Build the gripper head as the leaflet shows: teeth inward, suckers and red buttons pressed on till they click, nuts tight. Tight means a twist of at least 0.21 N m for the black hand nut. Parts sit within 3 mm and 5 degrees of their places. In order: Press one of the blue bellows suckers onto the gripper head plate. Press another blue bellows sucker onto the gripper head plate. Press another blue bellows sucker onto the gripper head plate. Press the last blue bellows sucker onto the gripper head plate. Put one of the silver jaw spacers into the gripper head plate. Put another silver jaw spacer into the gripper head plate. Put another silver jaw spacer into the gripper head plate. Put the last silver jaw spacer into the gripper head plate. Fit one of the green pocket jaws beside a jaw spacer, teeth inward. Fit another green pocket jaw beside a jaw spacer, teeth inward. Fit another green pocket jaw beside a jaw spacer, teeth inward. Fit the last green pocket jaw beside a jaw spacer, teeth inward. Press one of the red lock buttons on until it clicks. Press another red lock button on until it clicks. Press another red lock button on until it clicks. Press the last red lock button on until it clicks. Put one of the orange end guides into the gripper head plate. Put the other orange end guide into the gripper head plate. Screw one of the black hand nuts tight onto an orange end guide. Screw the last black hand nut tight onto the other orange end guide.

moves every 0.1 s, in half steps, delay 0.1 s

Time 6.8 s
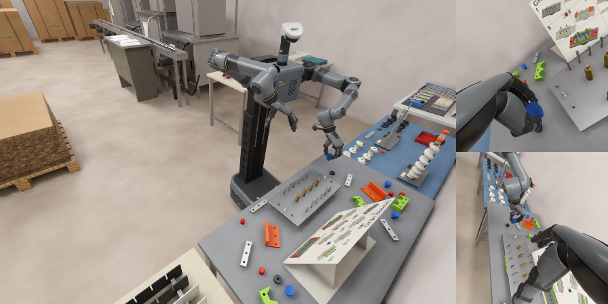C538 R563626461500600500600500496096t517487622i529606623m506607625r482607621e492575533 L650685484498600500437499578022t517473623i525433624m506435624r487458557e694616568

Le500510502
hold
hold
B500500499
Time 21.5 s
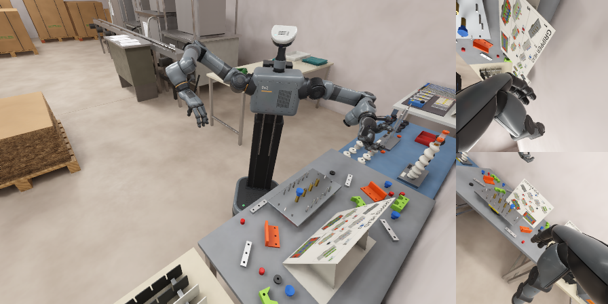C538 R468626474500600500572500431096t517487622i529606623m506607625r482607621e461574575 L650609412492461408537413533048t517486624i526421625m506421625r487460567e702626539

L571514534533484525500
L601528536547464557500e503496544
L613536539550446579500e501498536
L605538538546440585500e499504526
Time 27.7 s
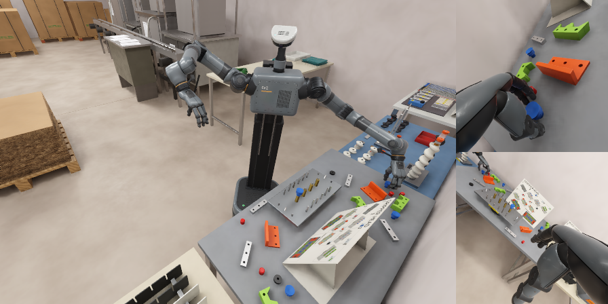C538 R468626474500600500572500431096t517487622i529606623m506607625r482607621e461574575 L738719464501600500510499599046t517485624i526422625m506422625r487460567e691654557

Lt500495500i500505500m500505500
Lt500496500i500505500m500505500
Lt500496500i500505500m500505500
Lt500496500i500505500m500505500
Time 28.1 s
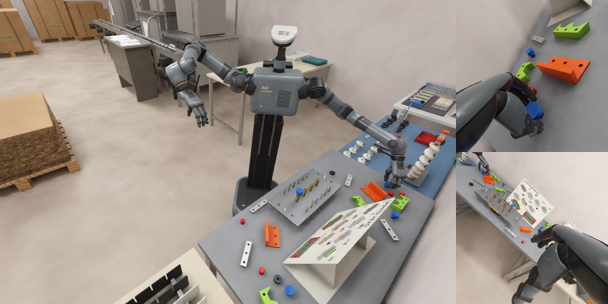C538 R468626474500600500572500431096t517487622i529606623m506607625r482607621e461574575 L738719464501600500510499599035t517480624i526428625m506428625r487460567e691654557

Lt500496500i500505500m500505500
Lt500495500i500505500m500505500
Lt500495500i500505500m500505500
Lt500499500i500501500m500501500
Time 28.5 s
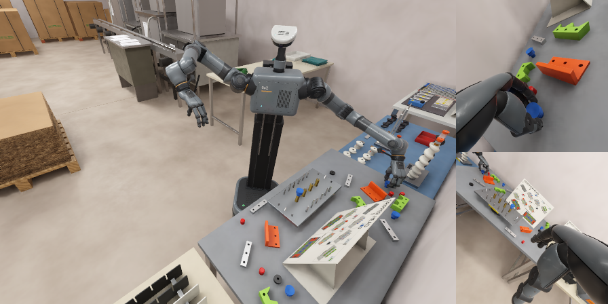C538 R468626474500600500572500431096t517487622i529606623m506607625r482607621e461574575 L738719464501600500510499599026t517476624i525434625m506434625r487460567e691654557

Lt501491498i500504499m500504499r500500499
Lt502481495i499508498m500507497r500500497
Lt502476492i499511496m500511495
Li499512496r500500497
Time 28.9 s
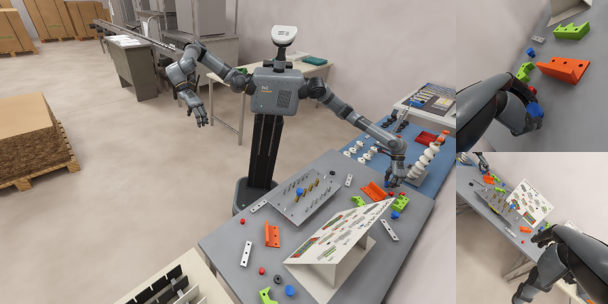C538 R468626474500600500572500431096t517487622i529606623m506607625r482607621e461574575 L738719464501600501510499599023t517473623i525434625m506434625r487460564e691654557

L500498500t502477493i499514496m500513495r500500497
Lr500500497
L500492500t503477493r500500497
L500482500i499513496r500500497
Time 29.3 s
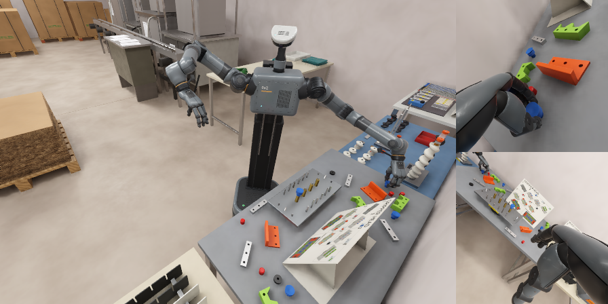C538 R468626474500600500572500431096t517487622i529606623m506607625r482607621e461574575 L738718464500600500510499599022t516474623i525435625m506435624r487460560e691654557

L500466500
L498450500r500499498
L500452500
L500476500
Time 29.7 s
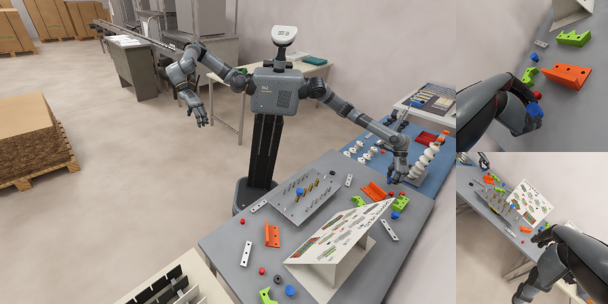C538 R468626474500600500572500431096t517487622i529606623m506607625r482607621e461574575 L738710464501600500510499599022t516474623i525435625m506435624r487459558e692651559

L500494500r500499498
hold
hold
L488478500500504500500
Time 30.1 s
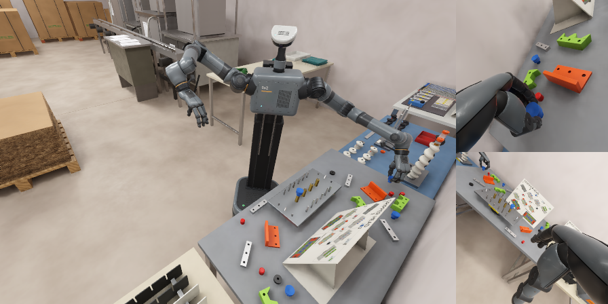C538 R468626474500600500572500431096t517487622i529606623m506607625r482607621e461574575 L738709464500600501510499599022t516474623i525435625m506435624r487458556e693651559

L472456497500508500500
L448446495502516500500
L424448490502524500500e506480518
L408454488502532500500e506482516
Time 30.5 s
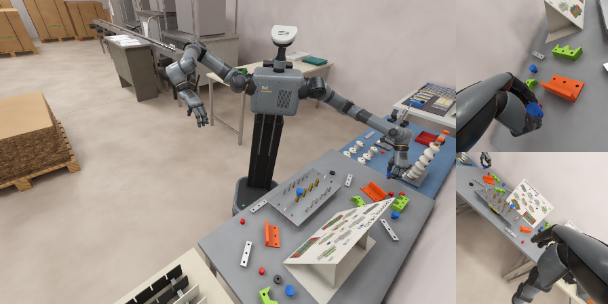C538 R468626474500600500572500431096t517487622i529606623m506607625r482607621e461574575 L725698462501600501524499597022t516474623i525435625m506435624r487458556e694647563

L402462488500534500500e504488508
L398468488500536502500
L396470488502536502500
L394474488502536500500
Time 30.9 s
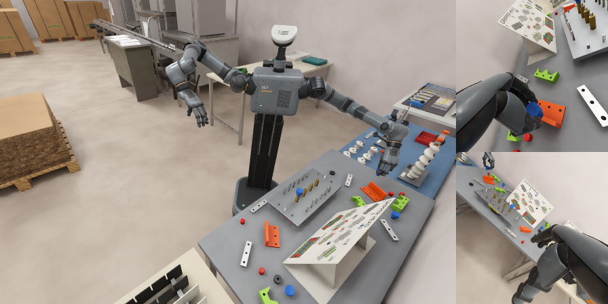C538 R468626474500600500572500431096t517487622i529606623m506607625r482607621e461574575 L706692460501600501546498589022t516474623i525435625m506435624r487458556e694645564

L392476486502536500500
L394478486502536502500
L394480486500536502500
L394482488500536500500
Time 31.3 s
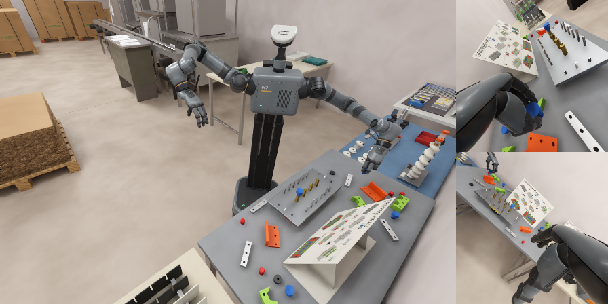C538 R468626474500600500572500431096t517487622i529606623m506607625r482607621e461574575 L683687457502600502568497574022t516474623i525435625m506435624r487458556e696644560

L392484488500536500500e513486458
L392486488502536502500e511488450
L394488488502536502500e507492444
L394490486500536500500
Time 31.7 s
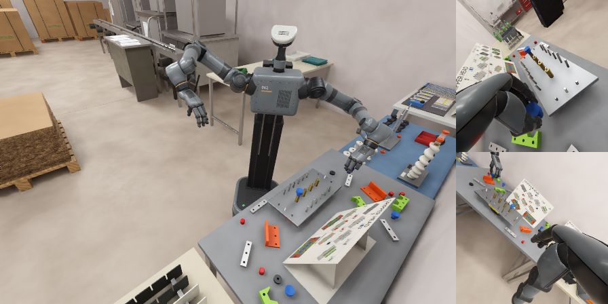C538 R468626474500600500572500431096t517487622i529606623m506607625r482607621e461574575 L657684454503600502587497550022t516474623i525435625m506435624r487458556e698642549

L392492486500538500500
L394494488500536502500
L398496488500534502500
L410502490500530500500
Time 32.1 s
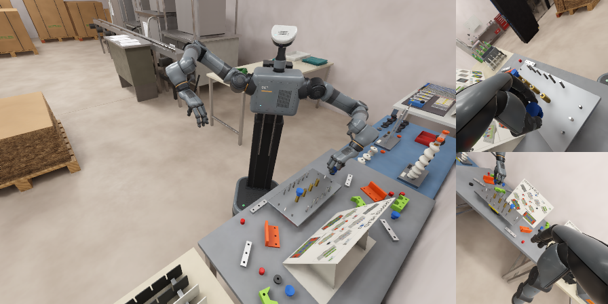C538 R468626474500600500572500431096t517487622i529606623m506607625r482607621e461574575 L635683451503600502597496525022t516474623i525435625m506435624r487458556e697642534

L428510490500524500500
L456522495500514502500
L480528498498506502500
L496520500
